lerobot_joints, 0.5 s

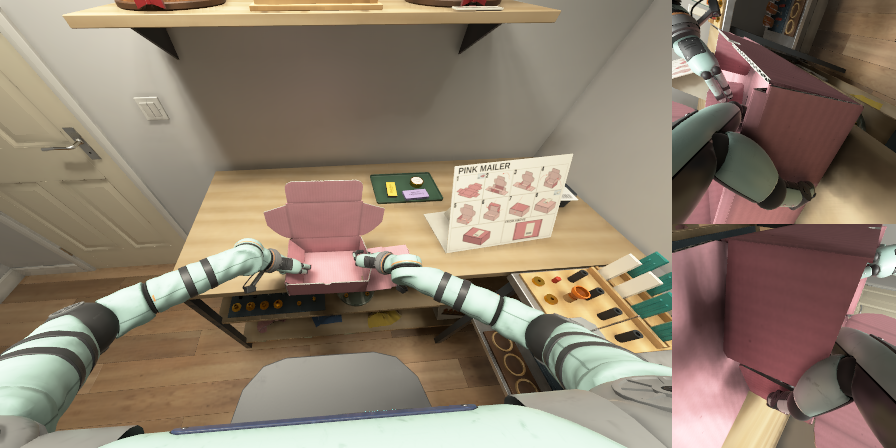R joints 22 38 -52 96 24 -30 -32, 468 -121 42, 77 -11 -63, 7 99 -9, 0, tips 9 32 104, 17 42 105, 3 44 104. L joints 35 41 -61 93 73 -46 -41, 429 108 31, 39 5 -92, 5 100 7, 47, tips 14 -14 104, 17 -74 105, 4 -74 106. Torso joints 399. Base. Head -4 49. Camera 72 -2 678, 64 -4 -77, -6 -100 0
{"right_j1.pos": 21.8, "right_j2.pos": 38.0, "right_j3.pos": -52.2, "right_j4.pos": 95.6, "right_j5.pos": 24.5, "right_j6.pos": -29.7, "right_j7.pos": -32.3, "right_grip.pos": 0, "right_thumb_x.pos": 8.5, "right_thumb_y.pos": 31.6, "right_thumb_z.pos": 103.9, "right_index_x.pos": 16.6, "right_index_y.pos": 42.0, "right_index_z.pos": 104.7, "right_middle_x.pos": 3.4, "right_middle_y.pos": 44.4, "right_middle_z.pos": 104.0, "left_j1.pos": 35.0, "left_j2.pos": 41.4, "left_j3.pos": -60.8, "left_j4.pos": 93.0, "left_j5.pos": 72.7, "left_j6.pos": -45.5, "left_j7.pos": -41.3, "left_grip.pos": 59, "left_thumb_x.pos": 13.6, "left_thumb_y.pos": -14.5, "left_thumb_z.pos": 104.3, "left_index_x.pos": 17.1, "left_index_y.pos": -74.0, "left_index_z.pos": 105.3, "left_middle_x.pos": 4.0, "left_middle_y.pos": -74.5, "left_middle_z.pos": 105.7, "t1.pos": 399.5, "forward.pos": 0.0, "left.pos": 0.0, "turn_left.pos": 0.0, "pan.pos": -3.6, "tilt.pos": 49.4}

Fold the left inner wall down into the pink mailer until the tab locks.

{"right_j1.pos": 20.8, "right_j2.pos": 37.0, "right_j3.pos": -51.5, "right_j4.pos": 94.4, "right_j5.pos": 22.3, "right_j6.pos": -28.5, "right_j7.pos": -32.7, "right_grip.pos": 0, "right_thumb_x.pos": 14.0, "right_thumb_y.pos": 44.8, "right_thumb_z.pos": 99.7, "right_index_x.pos": 16.5, "right_index_y.pos": 34.2, "right_index_z.pos": 101.4, "right_middle_x.pos": 3.6, "right_middle_y.pos": 42.2, "right_middle_z.pos": 103.3, "left_j1.pos": 36.7, "left_j2.pos": 39.2, "left_j3.pos": -62.5, "left_j4.pos": 94.1, "left_j5.pos": 62.7, "left_j6.pos": -54.4, "left_j7.pos": -31.0, "left_grip.pos": 55, "left_thumb_x.pos": 13.4, "left_thumb_y.pos": -15.6, "left_thumb_z.pos": 104.7, "left_index_x.pos": 17.0, "left_index_y.pos": -72.3, "left_index_z.pos": 105.3, "left_middle_x.pos": 4.0, "left_middle_y.pos": -72.9, "left_middle_z.pos": 105.5, "t1.pos": 398.9, "forward.pos": 0.0, "left.pos": -0.2, "turn_left.pos": 0.0, "pan.pos": -3.4, "tilt.pos": 49.4}
